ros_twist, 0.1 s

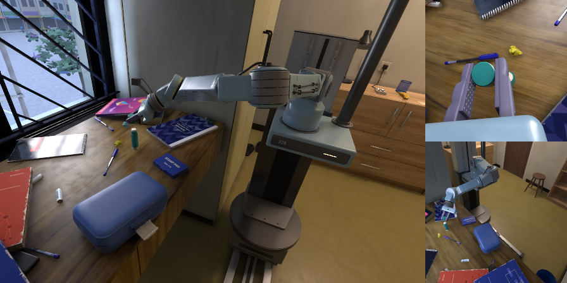R 423 -575 144, 37 -73 -57, -89 -45 0, 23. Base. Camera 1010 -90 527, -81 -24 -54, -35 93 11

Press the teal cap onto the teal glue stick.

twist: {linear: {x: -0.091, y: 0.047, z: -0.100}, angular: {x: 0.01, y: 0.01, z: 0.22}}
gripper: {position: 0.000}
cmd_vel: {linear: {x: 0.000, y: 0.000}, angular: {z: 0.00}}
